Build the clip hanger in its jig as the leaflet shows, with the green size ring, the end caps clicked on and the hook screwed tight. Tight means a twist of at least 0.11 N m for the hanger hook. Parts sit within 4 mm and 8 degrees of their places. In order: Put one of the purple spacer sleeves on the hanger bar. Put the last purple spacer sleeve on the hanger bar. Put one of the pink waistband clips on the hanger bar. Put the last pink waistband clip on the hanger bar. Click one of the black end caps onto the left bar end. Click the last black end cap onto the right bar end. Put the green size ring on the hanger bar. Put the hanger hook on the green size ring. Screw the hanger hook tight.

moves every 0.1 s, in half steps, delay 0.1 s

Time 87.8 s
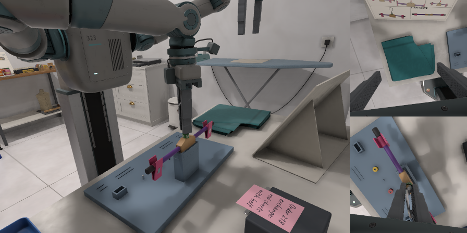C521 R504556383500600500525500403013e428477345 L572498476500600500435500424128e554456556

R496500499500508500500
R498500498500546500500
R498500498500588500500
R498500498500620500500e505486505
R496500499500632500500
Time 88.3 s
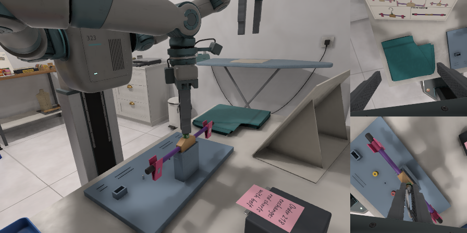C521 R504556383500600500503500400013e428476345 L572498476500600500435500424128e554456556

R496500499500636498500
R496500499500636498500
R498500498500636500500e505486505
R498500498500638500500
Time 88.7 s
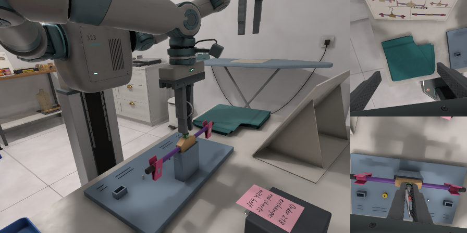C521 R504556383500600499431500428013e428474346 L572498476500600500435500424128e554456556

R498500498500638500500
R498500498500638498500e503480508
R498500498500636498500
R496500499500636498500
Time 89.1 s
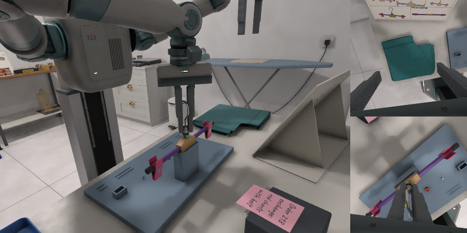C521 R504556383499600500400499501013e429470347 L572498476500600500435500424128e555456556

R496500499500636500500
R498500498500636500500e506480509
R498500498500636500500
R498500498498638500500
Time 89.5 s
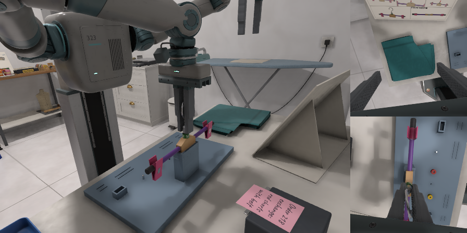C521 R504556383500600500431499573013e429467348 L572498476500600500435500424128e554456556

R498500498498638498500
R498500498498636498500e506476511
R498500498500636498500
R496500499500636500500
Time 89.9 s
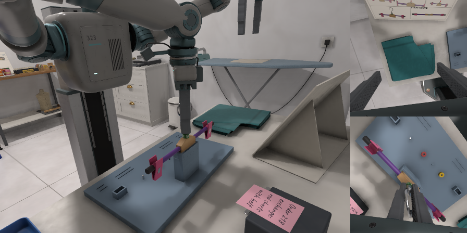C521 R504556383500600500495500600013e430463349 L572498476500600500435500424128e554456556

R496500499500638500500e509470517
R498500498500638500500
R498500498500638500500
R498500498500636500500
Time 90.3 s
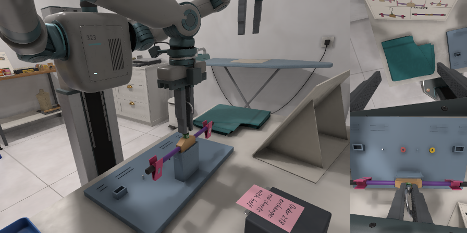C521 R504556383500600501576499565013e430458352 L572498476500600500435500424128e554456556

R498500498500636500500e512466524
R498500498498636500500
R498500498498636500500
R498500498498630500500
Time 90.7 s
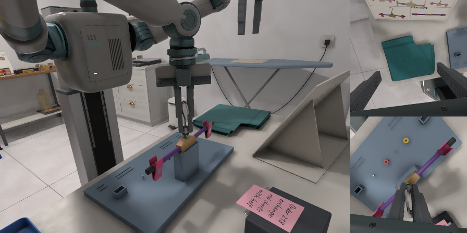C521 R504556383500600500599500489013e431452355 L572498476500600500435500424128e554456556

R498500498500592498500
R498500498500550498500
hold
hold
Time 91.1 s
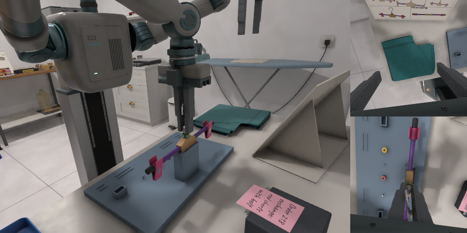C521 R504556383501600500576500436013e433447359 L572498476500600500435500424128e554456555

hold
hold
R498498500500500500500
hold
hold
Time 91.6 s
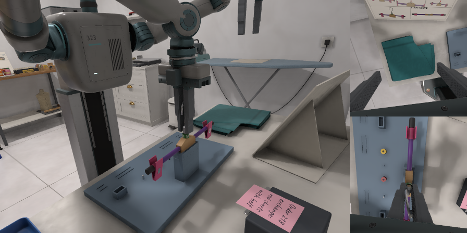C521 R504556383500600500575500433013e433447359 L572498476500600500435500424128e554456555

hold
R498498500500498498540
R498498500500500498540
R496498501500500500534
hold
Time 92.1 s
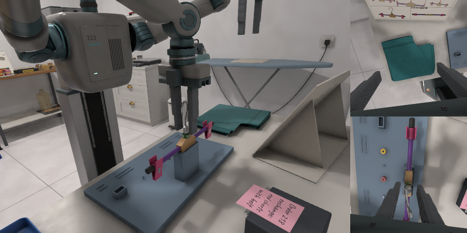C521 R504556383501600500575499434052e433446359 L572498476500600500435500424128e554456556

R496500499500482500500
R498500498500440500500
R498500498500400500500
R498498498498374498500
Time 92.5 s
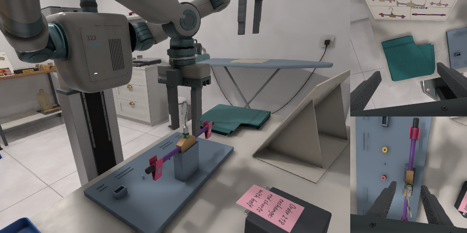C521 R504556383500600500582500443056e433448358 L572498476500600500435500424128e554456556

R496498499500366498500
R496498501500364500500e495536479
R496498501500364500500
R498498500500364500500
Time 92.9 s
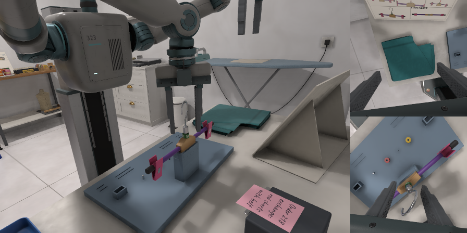C521 R504556382500600500599500515056e431454354 L572498476500600500435500424128e554456556

R498500500500364500500
R498498498500364500500
R498498498500364498500e498528488
R496498499500364498500
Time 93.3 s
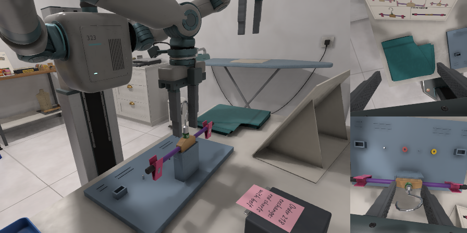C521 R504556383500600500557500582056e430460351 L572498476500600500435500424128e554456556

R496498501500362500500
R496498501500362500500
R498498500500364500500
R498500498500364500500e503526493
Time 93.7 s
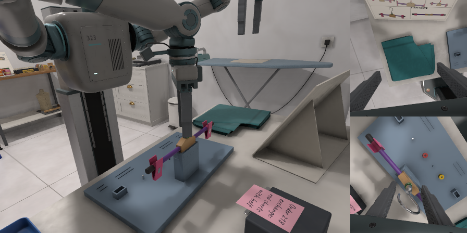C521 R504556383500600500479500598056e429464349 L572498476500600500435500424128e554456556

R498500498500364500500
R498498500500364500500
R498498500500364500500
R498498500500364500500e501518496
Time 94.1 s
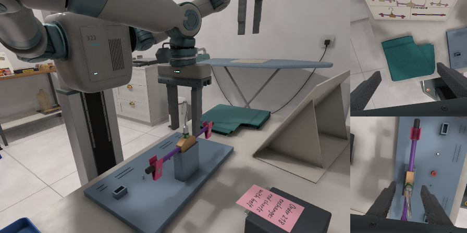C521 R504556382500600500415500553056e429469347 L572498476500600500435500424128e554456556

R498500500500362500500
R498498498498362500500
R498498500498364500500
R496500501500364500500e501520496
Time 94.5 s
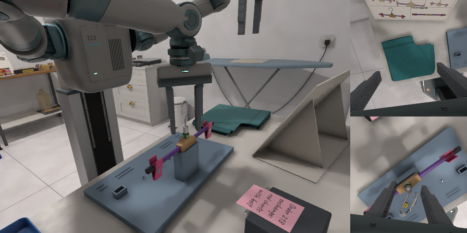C521 R504556382500600499403500474056e429472346 L572498476500600500435500424128e554456556

R496498501500364500500
R498498498500364500500
R498498500500364500500
R498500500500364500500e502516498
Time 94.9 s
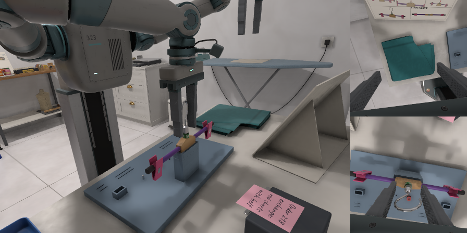C521 R504556382500600499452499412056e428475345 L572498476500600500435500424128e554456556

R498498500498380500500
R498498500498420500500
hold
R498498500500488500500
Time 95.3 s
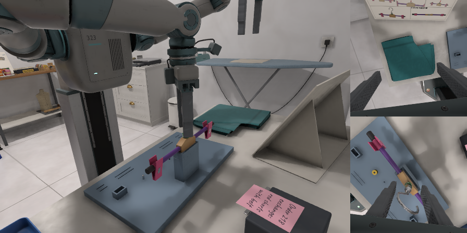C521 R504556382500600499515499401056e428477345 L572498476500600500435500424128e554456556

R498498500500498500460
R496498501500500500460
R496500501500500500460
R496500499500500498482
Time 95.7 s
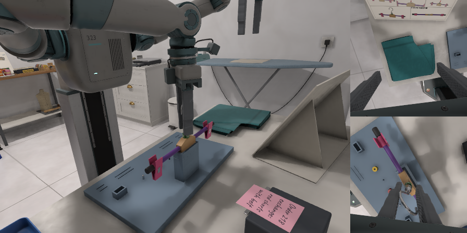C521 R504556383500600499525499403018e429477345 L572498476500600500435500424128e554456556

hold
hold
R498500498500518500500
R498500498500560500500
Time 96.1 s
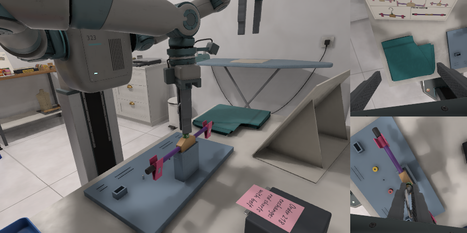C521 R504556383501600499525499403013e428477345 L572498476500600500435500424128e554456556

R498500498500600500500e505488505
R498500498500624500500
R498500498500634500500
R498500498500636498500
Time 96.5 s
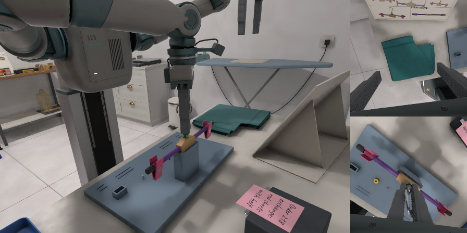C521 R504556383500600499479499402013e429475345 L572498476500600500435500424128e554456556

R496500499500636498500e503488504
R496500499500636498500
R498500498500638498500
R498500498500638500500e505482507
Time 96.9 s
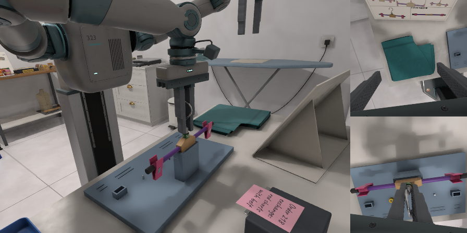C521 R504556383500600500415500448013e429473346 L572498476500600500435500424128e554456556

R498500498500636500500
R496500499500636500500
R496500499498636498500
R496500499498638500500e503480508
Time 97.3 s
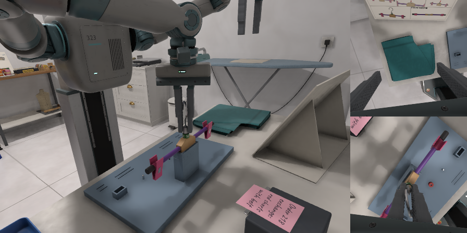C521 R504556383499600500403499526013e429470347 L572498476500600500435500424128e554456556

R496500499500638500500
R498500498500636500500
R498500498500636500500e506476511
R498500498500636500500
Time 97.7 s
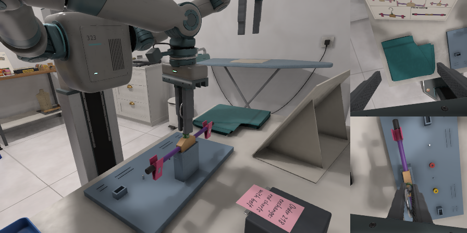C521 R504556383500600500453499588013e429467348 L572498476500600500435500424128e554456556

R498500498498638500500
R498500498498636500500
R496500499498636500500e506472513
R496500499498636498500
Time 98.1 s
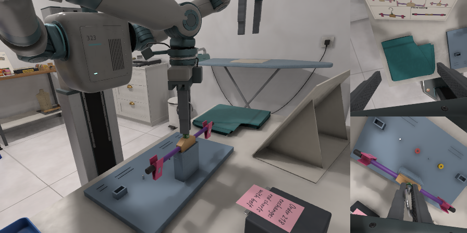C521 R504556383500600501531499595013e430462350 L572498476500600500435500424128e554456556

R498500498498638498500
R498500498500638500500e509470519
R498500498500638500500
R498500498500636500500
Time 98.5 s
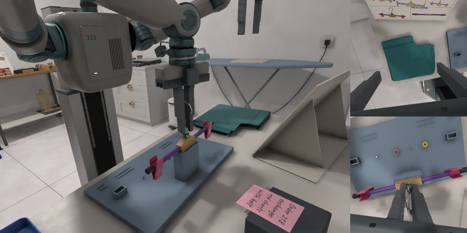C521 R504556383501600500590499543013e430457352 L572498476500600500435500424128e555456556

R498500498500636500500
R498500498500636500500e515464528
R498500498500620500500
R498500498498578500500
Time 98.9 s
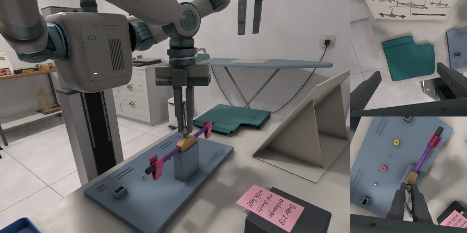C521 R504556383501600500593499464013e432451356 L572498476500600500435500424128e554456556

R498500498498538500500
hold
hold
hold
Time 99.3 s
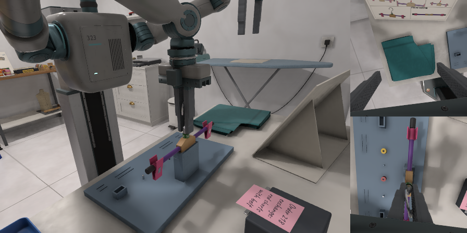C521 R504556383500600500575500434013e433447359 L572498476500600500435500424128e554456556

R496500499500500498540
R496500499500498498540
R498500498500498500528
R498498500
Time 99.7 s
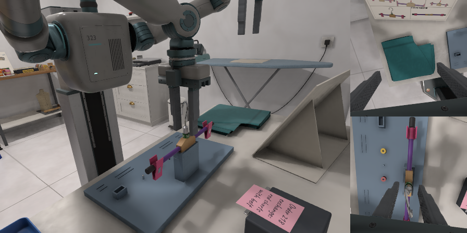C521 R504556382501600500575499434054e433447358 L572498476500600500435500424128e554456555

R498498500500496500500
R498498500500464500500
R496498501500420500500
R496498501500386500500
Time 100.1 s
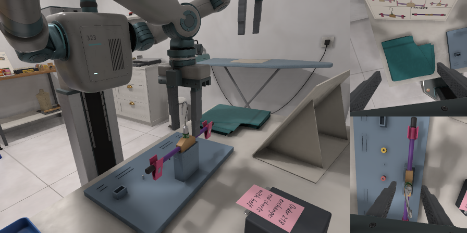C521 R504556382500600500579499439056e433448358 L572498476500600500435500424128e554456556

R496498501500370500500
R498498500500364500500
R498498500500364500500e495538479
R498498500500364498500
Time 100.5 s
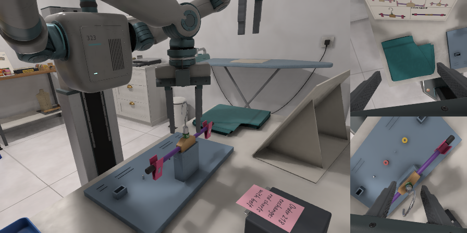C521 R504556383500600500600500505056e431454354 L572498476500600500435500424128e554456556

R496498501500364498500
R496498499500364500500e496532485
R498500498500364500500
R498498498500364500500
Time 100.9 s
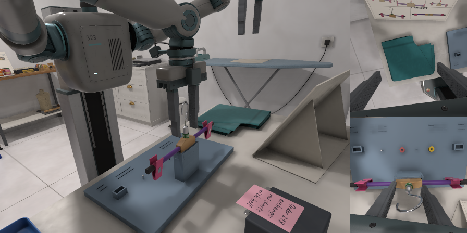C521 R504556383500600500565500576056e430460351 L572498476500600500435500424128e554456556

R498500500500362500500
R496498499500362500500e501526492
R498500498500364500500
R498498500500364500500
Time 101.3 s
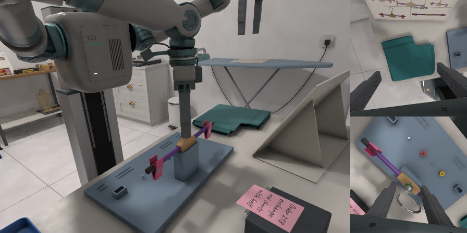C521 R504556382500600500489500599056e429465349 L572498476500600500435500424128e554456556

R498498500500364500500
R496500501500364500500e503526493
R498498500500364500500
R498498500500364500500
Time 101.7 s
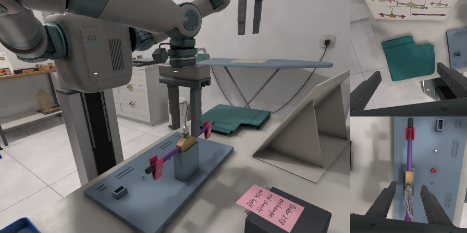C521 R504556382500600500427500569056e429469347 L572498476500600500435500424128e554456556

R498498500500362500500e504518497
R498498498498362500500
R498498500498364500500
R496500501500364500500
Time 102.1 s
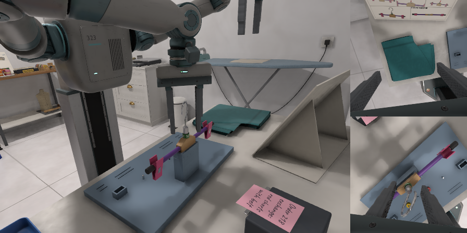C521 R504556382500600499401500484056e429472346 L572498476500600500435500424128e554456556

R498500500500364500500e501522496
R498498498500364500500
R498498500500364500500
R496498501500364500500e502514498
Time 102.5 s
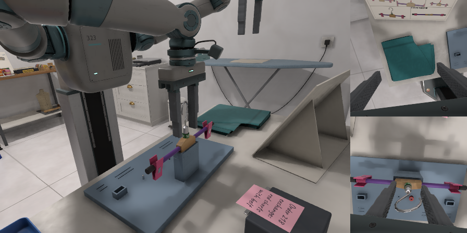C521 R504556382500600499443500418056e428475345 L572498476500600500435500424128e554456556

R496498501498366500500
R498498500498398500500
hold
R498500500500478500500
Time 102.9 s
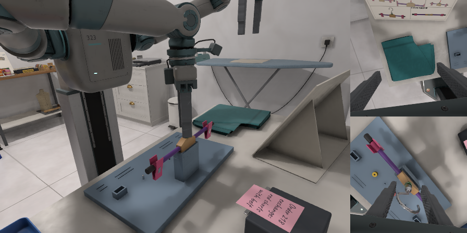C521 R504556382500600499516499401056e428477345 L572498476500600500435500424128e554456556

R498500500500494500460
R496498501500500500460
R496498501500500500460
hold
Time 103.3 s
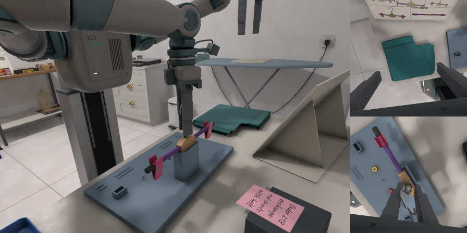C521 R504556383500600499525499403016e428477345 L572498476500600500435500424128e554456556

R498498498500504500500
R498498498500538500500
R498498498500580500500
R498498498500614498500e505488505
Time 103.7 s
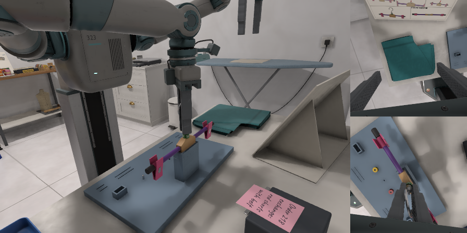C521 R504556383500600500523500403013e428478345 L572498476500600500435500424128e554456556

R498498498498630498500
R498498498498636500500
R497498496500636500500e503482506
R497498496500636500500
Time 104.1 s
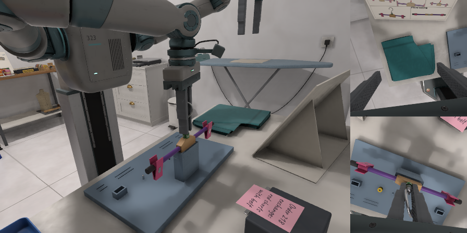C521 R504556383500600499451499413013e429475345 L572498476500600500435500424128e554456556

R498498498500636498500
R496498499498638498500
R496498499498638500500e503484506
R496498499500638500500
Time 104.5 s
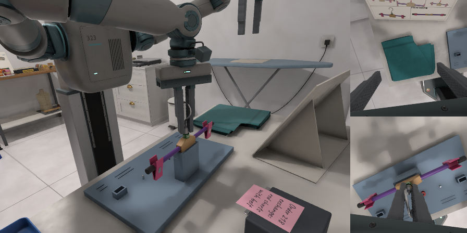C521 R504556383500600500403500476013e429473346 L572498476500600500435500424128e554456556

R496498499500636500500
R496498499500636500500e503478508
R496500499500636500500
R496500499500638500500
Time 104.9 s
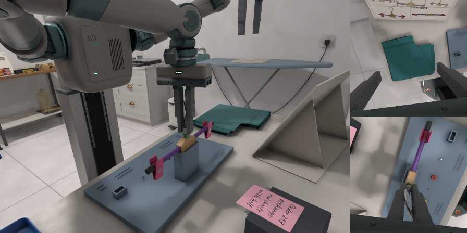C521 R504556383500600500416500554013e429470347 L572498476500600500435500424128e554456556

R496500499498636500500
R496500499498636500500e508474513
R496500499500636500500
R496500499500638500500
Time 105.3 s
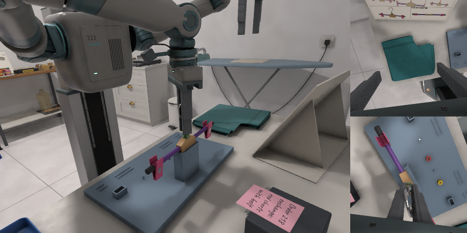C521 R504556383500600500481500598013e429466348 L572498476500600500435500424128e554456556

R496500499500638500500
R496500499500636500500e508474515
R498500498500636500500
R498500498500636500500
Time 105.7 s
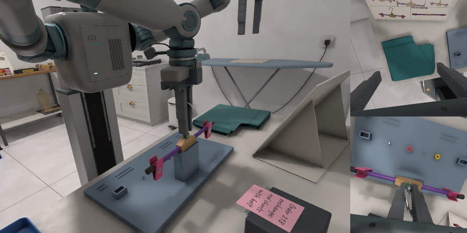C521 R504556383501600501558499581013e429461350 L572498476500600500435500424128e554456556

R498500498500638500500
R498500498500638500500e514468522
R498500498498636500500
R498500498498636500500
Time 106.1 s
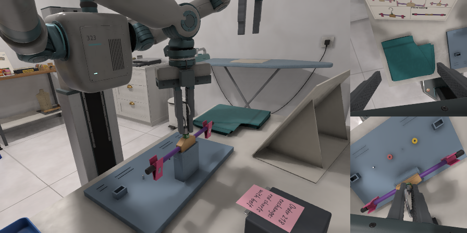C521 R504556383501600501599499513013e430456353 L572498476500600500435500424128e554456556

R498500498498634500500
R498500498500600500500
R498500498500556500500
hold
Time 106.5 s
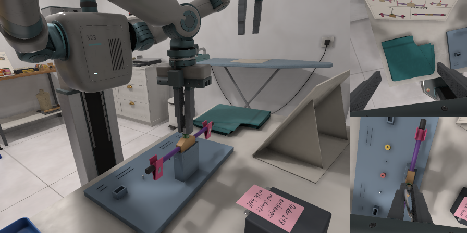C521 R504556383500600500581500442013e432450357 L572498476500600500435500424128e554456556

hold
R498500498498502498500
hold
hold
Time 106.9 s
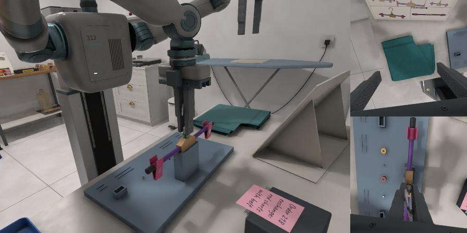C521 R504556383500600500575500434014e432449357 L572498476500600500435500424128e554456556

hold
hold
R498500498500500500540
R498500498500500500540
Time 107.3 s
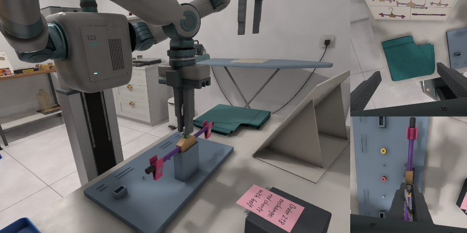C521 R504556383500600500575500434014e432449357 L572498476500600500435500424128e554456556

R498500498500500498534
hold
R496496501500494498500
R496496501500460500500
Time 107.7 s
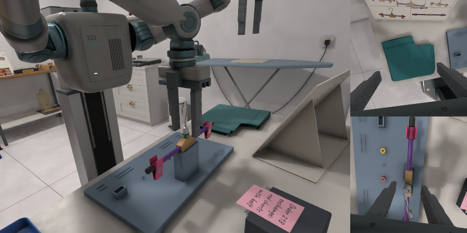C521 R504557382501600500575499434056e432449357 L572498476500600500435500424128e554456556

R498496500500416500500
R498498500498382500500
R498498500498368500500e497536480
R496498501500364500500
